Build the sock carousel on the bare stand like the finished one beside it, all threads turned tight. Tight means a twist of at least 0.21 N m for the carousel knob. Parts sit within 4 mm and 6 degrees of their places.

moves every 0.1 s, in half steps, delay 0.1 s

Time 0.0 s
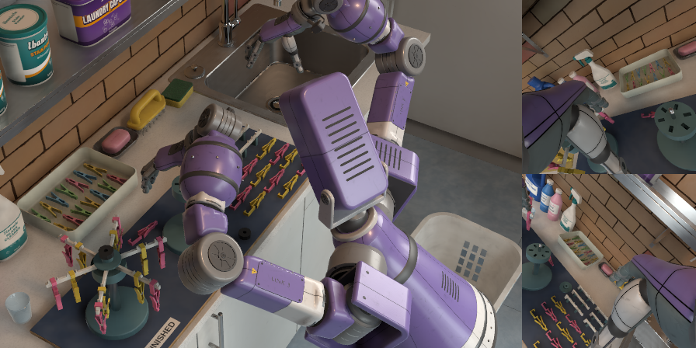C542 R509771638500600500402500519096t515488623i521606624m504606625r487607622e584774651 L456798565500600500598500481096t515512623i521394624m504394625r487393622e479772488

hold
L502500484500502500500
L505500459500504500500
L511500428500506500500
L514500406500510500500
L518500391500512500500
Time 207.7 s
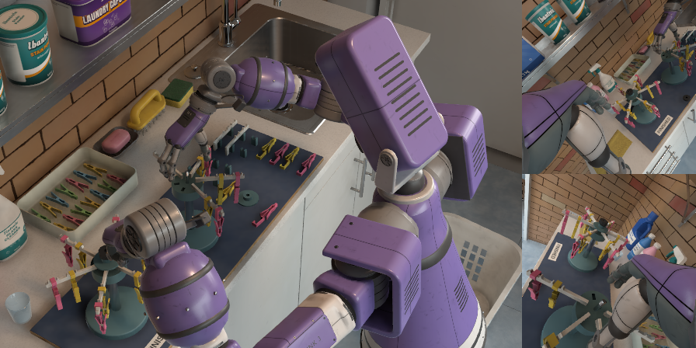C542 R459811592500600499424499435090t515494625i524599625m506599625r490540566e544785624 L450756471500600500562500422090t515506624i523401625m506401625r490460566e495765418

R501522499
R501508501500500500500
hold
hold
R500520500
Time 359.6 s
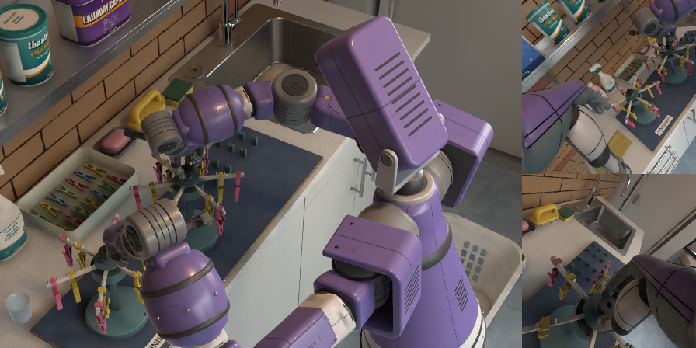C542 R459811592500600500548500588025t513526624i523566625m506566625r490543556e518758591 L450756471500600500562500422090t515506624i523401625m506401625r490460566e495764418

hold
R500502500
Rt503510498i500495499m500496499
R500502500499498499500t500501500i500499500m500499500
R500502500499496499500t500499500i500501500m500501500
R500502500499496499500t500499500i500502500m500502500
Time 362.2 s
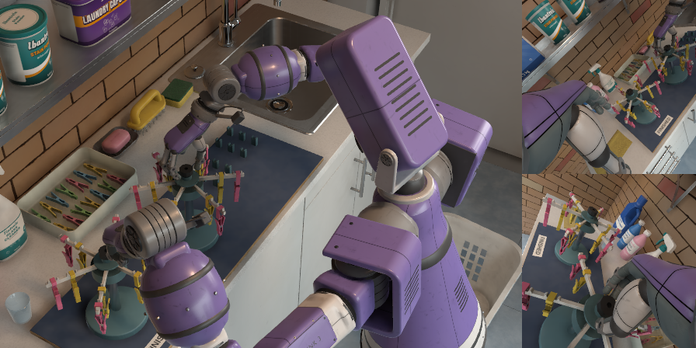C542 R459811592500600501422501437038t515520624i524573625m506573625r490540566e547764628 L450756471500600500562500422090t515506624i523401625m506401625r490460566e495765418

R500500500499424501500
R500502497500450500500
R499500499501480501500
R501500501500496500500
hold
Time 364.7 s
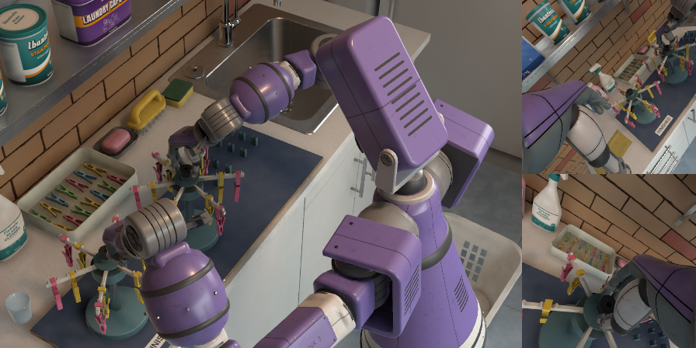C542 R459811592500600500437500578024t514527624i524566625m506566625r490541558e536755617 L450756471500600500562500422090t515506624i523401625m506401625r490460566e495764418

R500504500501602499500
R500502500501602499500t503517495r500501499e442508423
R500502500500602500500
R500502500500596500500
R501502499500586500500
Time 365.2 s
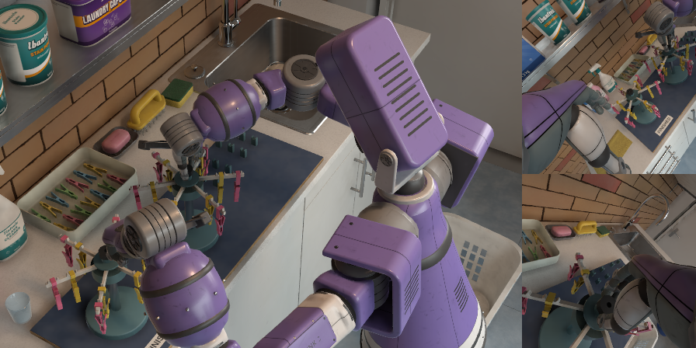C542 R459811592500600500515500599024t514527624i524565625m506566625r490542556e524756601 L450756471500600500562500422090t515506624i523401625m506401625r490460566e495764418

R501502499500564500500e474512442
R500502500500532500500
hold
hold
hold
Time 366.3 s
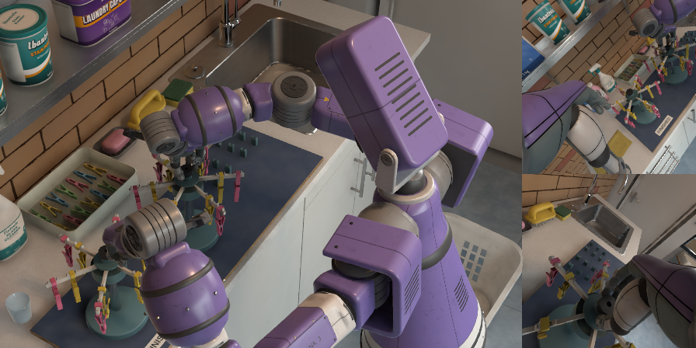C542 R459812592501600500546500589029t515524624i524568626m506568625r490542556e518759591 L450756471500600500562500422090t515506624i523401625m506401625r490460566e495764418

R500498500500466500500t500495500i500505500m500505500r500499503e516472526
R500498500500440500500t500497500r500499505
R501500501500418500500r500500507e540462564
R501502501499404501500t500499500r500499506
R501500501497402500500r500499504
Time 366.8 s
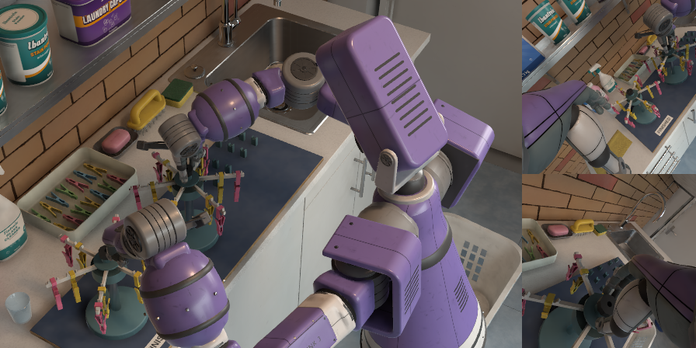C542 R459812592500600500492500600037t515521624i524573626m506573625r490541563e526752603 L450756471500600500562500422090t515506624i523401625m506401625r490460566e495765418

R500498500499398499500r500499503
R499498499500400500500m501501500
R500498500500400500500
R500500500499400501500e564510563
R501500501497400500500
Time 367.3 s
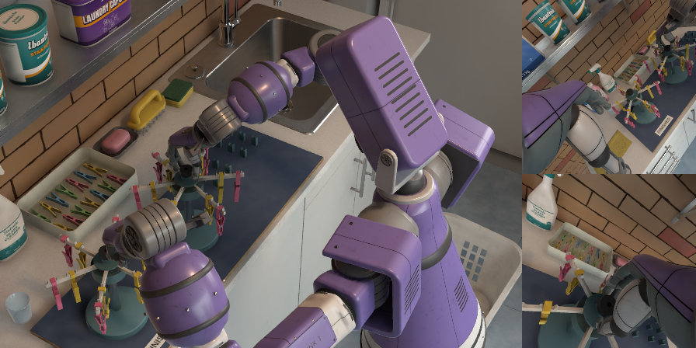C542 R459811592500600501416500554038t515520624i524573626m507573625r490540566e541752621 L450756471500600500562500422090t515506624i523401625m506401625r490460566e495765418

R501500501499400499500
R499500501500404500500
R499500501499408501500
R499500501497412500500
R499500501499412499500
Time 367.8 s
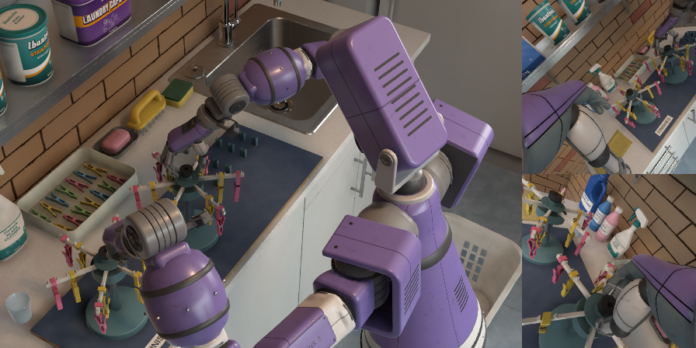C542 R459811592500600501404501472038t515520624i524573626m507574625r490540566e550759629 L450756471500600500562500422090t515506624i523401625m506401625r490460566e495765418

R499502501500408500500
R499502501500412500500
R499500499500418500500
R500500497500436500500
R501500499500466500500
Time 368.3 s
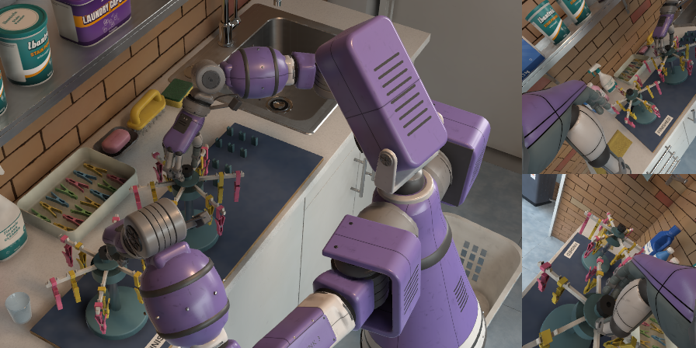C542 R459811592500600500443500418038t515520624i524573626m507574625r490540566e543767625 L450756471500600500562500422090t515506624i523401625m506401625r490460566e495765418

R500500500500490500500
hold
hold
R499502501500502500500t500504500i500494500m500496500
R499502501500504500500
R501500501501506499500t500504500i500494500m500496500
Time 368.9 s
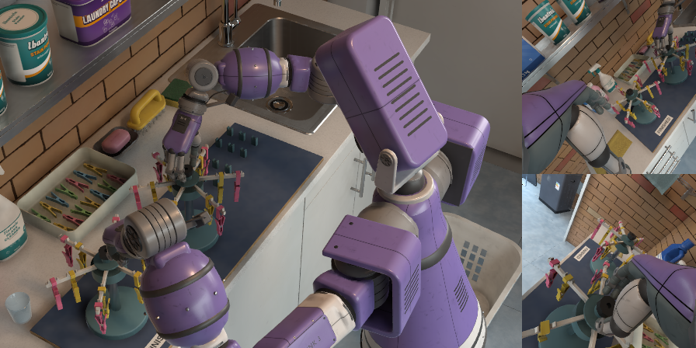C542 R459811592500600500450500413034t515522624i524570626m507572625r490540566e540769623 L450756471500600500562500422090t515506624i523401625m506401625r490460566e495765418

Rt500504500i500494500m500496500
R500500500500506500500i500494500m500496500
R500502500500512500500t500503500i500499499m500496500
R500502500500534500500t500499500m500498500
R500500503500558500500t501507498i499494498m499498499r500500499e539478527
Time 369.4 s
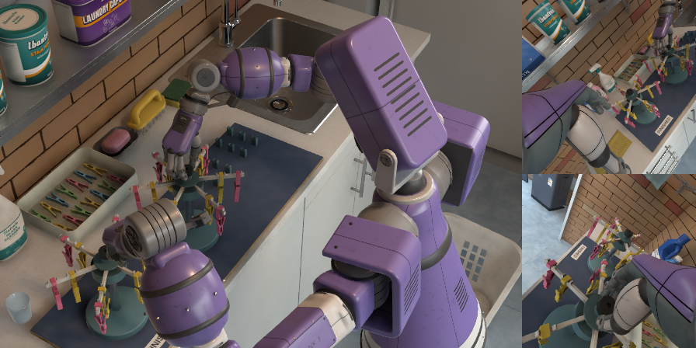C542 R459811592501600500445501416027t515525624i524565626m507567625r490540566e541768624 L450756471500600500562500422090t515506624i523401625m506401625r490460566e495765418

R501500501500576500500t502514497i498490498m499495498r500500497
R500500500501584501500t502515496i498489498
R500500500500590503500t502516496i498488497m500493497r500500497
R500502500499588501500t503517495m500492497r500500497
R500502500500590500500e492480491
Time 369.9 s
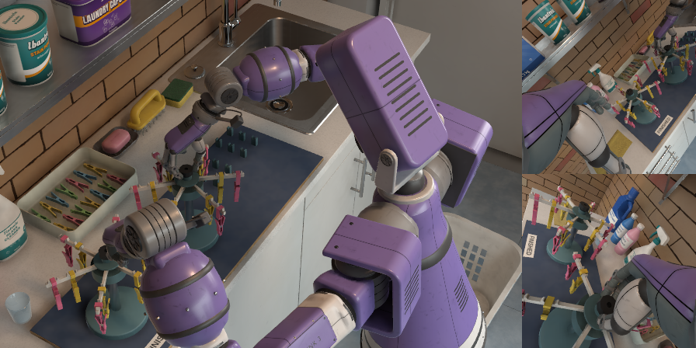C542 R459811592500600501403500475025t514526624i524565626m506566625r490540563e550758629 L450756471500600500562500422090t515506624i523401625m506401625r490460566e495765418

R500502500500596500500i498488497r500500497
R500502500500600500500r500501497
R500502500500604500500
R500502500500602500500e440486447
R500502500500602500500r500501498
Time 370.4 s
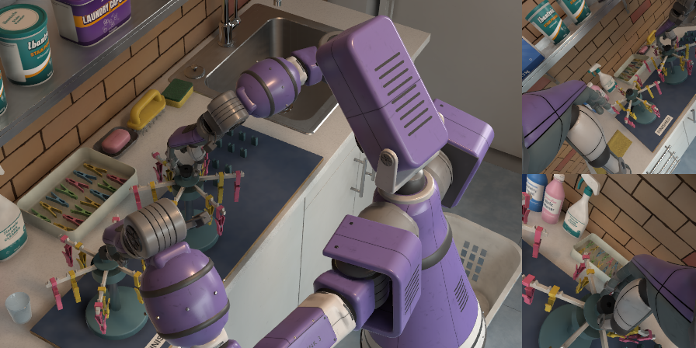C542 R459811592500600500418500557024t514526624i525565626m506566625r490541558e539755620 L450756471500600500562500422090t515506624i523401625m506401625r490460566e495764418

R500502500500604500500e434486428
R500502500500602500500
R500502500501602499500m500494498r500501499
R500502500499602499500
R500502500499596499500
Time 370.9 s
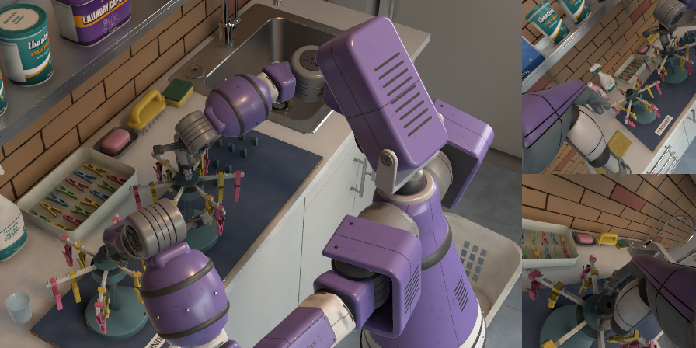C542 R459811592500600500496500600024t514526624i525564626m506565625r490542556e524757602 L450756471500600500562500422090t515506624i523401625m506401625r490460566e495765418

R500502500500586500500
R501502499500564500500e471512439
R501502499500532500500
hold
R500502500t503516496i497489497
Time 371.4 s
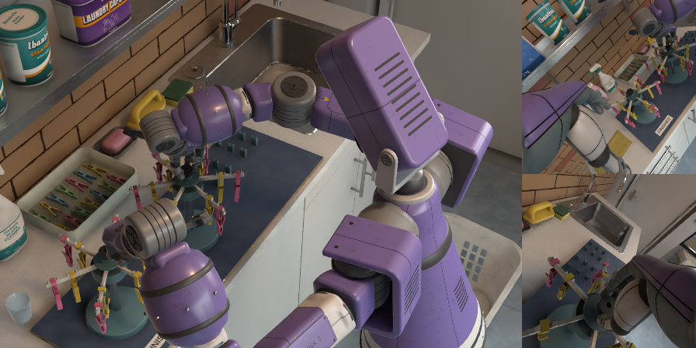C542 R459811592500600500550500587024t515526624i525565626m506566625r490543556e518760590 L450756471500600500562500422090t515506624i523401625m506401625r490460566e495764418

Rt503518495i497488496
hold
Rt501510498i499493498m500497499
R500502500500498500500t500501500i500499500m500499500
R500502500500496500500t500499500i500501500m500501500
R499502499500496500500t500499500i500502500m500502500
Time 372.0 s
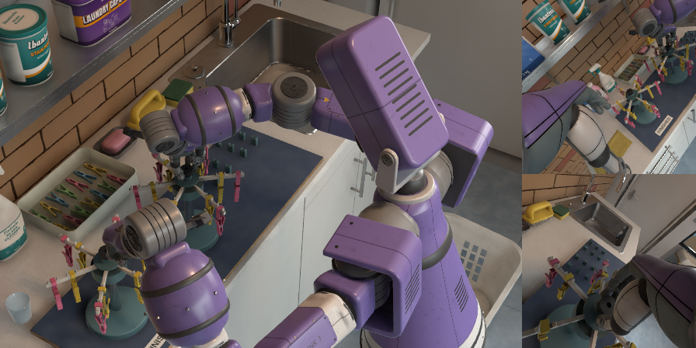C542 R459811592500600500549500587026t515525624i525566626m506566625r490543556e518760590 L450756471500600500562500422090t515506624i523401625m506401625r490460566e495764418

R499502499500494500500t500498500i500502500m500503500
R500500500500492500500t500497500i500502500m500503500
R500500500500480500500t500495500i500508499m500505500r500499503e509478516
R500500500500456500500t500498500i499507499r500498506
R500498500500432500500t500499500i499504499r500497507
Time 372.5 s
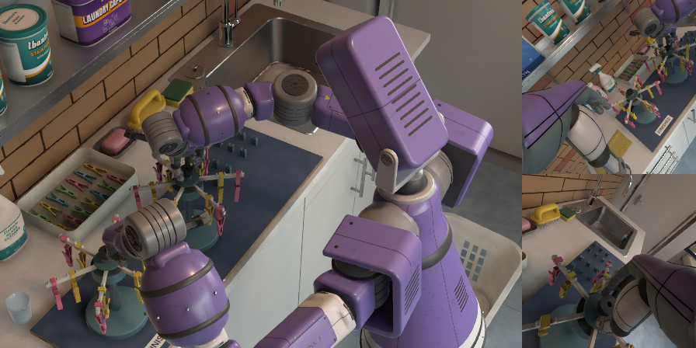C542 R459812592500600500541500591034t515521624i525570626m506570625r490542557e519758592 L450756471500600500562500422090t515506624i523401625m506401625r490460566e495764418

R501498501500414500500i499500500r500499506e543468567
R501498501500404500500m500501500r500500504
R500498500499398499500
R499500499499400499500
R500500500497398500500r500500501
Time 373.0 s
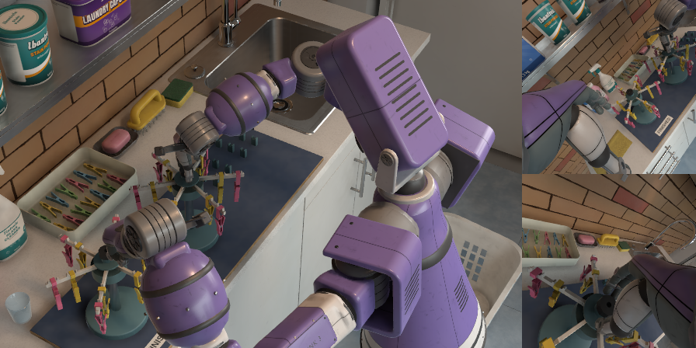C542 R459812592500600500467500594038t515520624i523573625m506573625r490540565e530751609 L450756471500600500562500422090t515506624i523401625m506401625r490460566e495764418

R500500500499398501500
R501500501499398501500
R500500500500400500500e556516549
R500498500499402499500
R499500501499404499500
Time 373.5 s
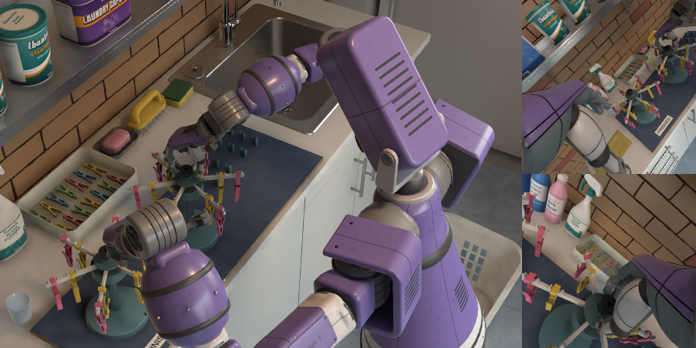C542 R459811592501600501402501522038t515520624i523573625m506573625r490540566e548755627 L450756471500600500562500422090t515506624i523401625m506401625r490460566e495764418

R500500503497410500500
R498500504499412501500
R499500501499412501500
R499500501500412500500
R500500500500414500500
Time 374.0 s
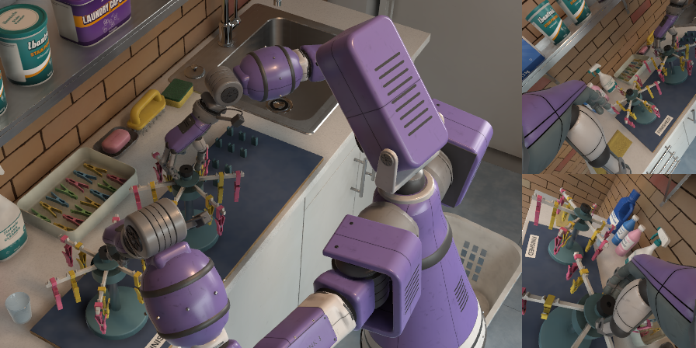C542 R459811592501600500417501445038t515520624i523573625m506574625r490540566e547765628 L450756471500600500562500422090t515506624i523401625m506401625r490460566e495764418

R499500499500420500500e452520465
R500502497500446500500
R500500500500476500500
hold
hold
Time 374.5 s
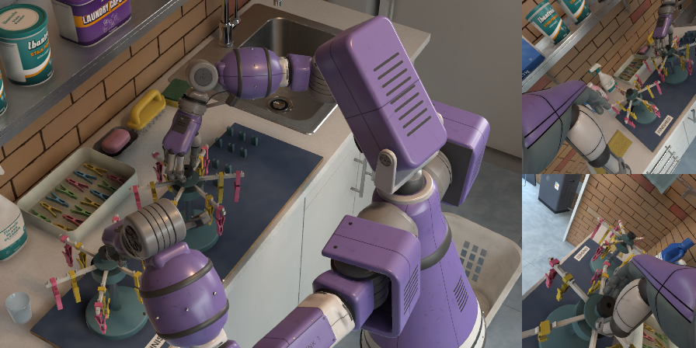C542 R459811592500600500451500413038t515520624i523573625m506574625r490540566e540768623 L450756471500600500562500422090t515506624i523401625m506401625r490460566e495765418

hold
hold
R499500499501502501500t500504500i500496500m500496500
R499500499501504501500
R499500501500504500500t500504500i500495500m500496500
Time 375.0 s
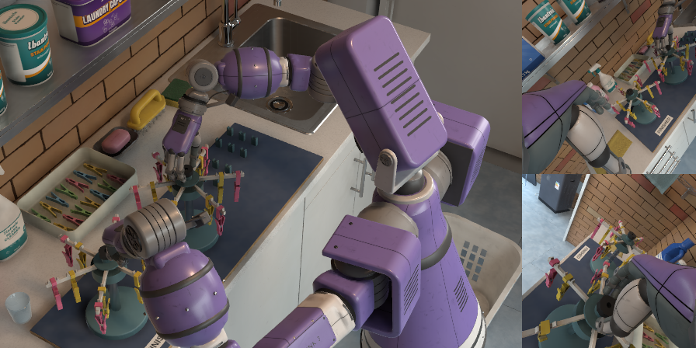C542 R459811592500600500450500413033t515523624i523571625m506571625r490540566e540768623 L450756471500600500562500422090t515506624i523401625m506401625r490460566e495765418

R500500500500504500500t500503500i500495500m500496500
R499500499500506500500t500503500i500495500m500496500
R500500500500512500500t500499500i500495500m500496500
R500500500500534500500i500501500m500495500
R500500500500560500500t500501500i500499500m500499500
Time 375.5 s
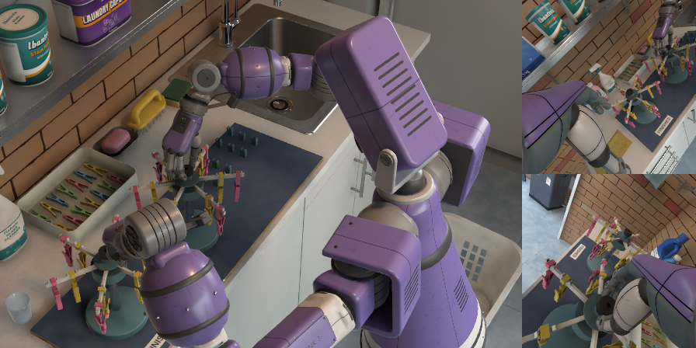C542 R459811592500600500440501420028t514523624i524566626m506566625r490540566e543767625 L450756471500600500562500422090t515506624i523401625m506401625r490460566e495765418

R501500501500578500500t501509499i499496499m500498499r500500499e543464526
R501500501500586500500t502516497i499492498m500494497r500500497
R500500500499588501500t502519495i499490497m500491496
R500502500499588501500t502517495i499489497r500500497
R500502500500590500500t502518495i498489497m499490497r500500497e490480493
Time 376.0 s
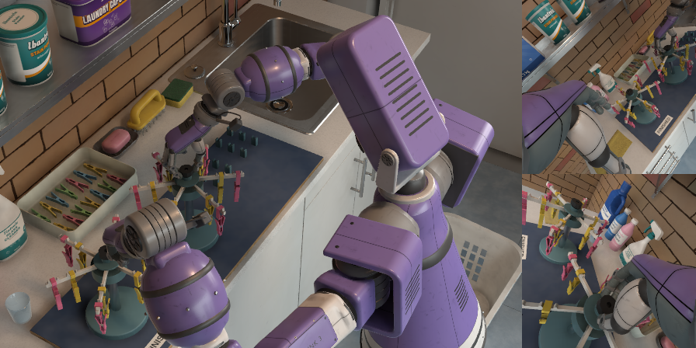C542 R459812592500600500403501475024t514526624i524565625m507566625r490540563e550759629 L450756471500600500562500422090t515506624i523401625m506401625r490460566e495764418

R500502500500596500500
R500502500499602501500r500500497
R500502500500602500500t503517495r500501497
R500502500500604500500e437484444
R500502500500602500500r500501497
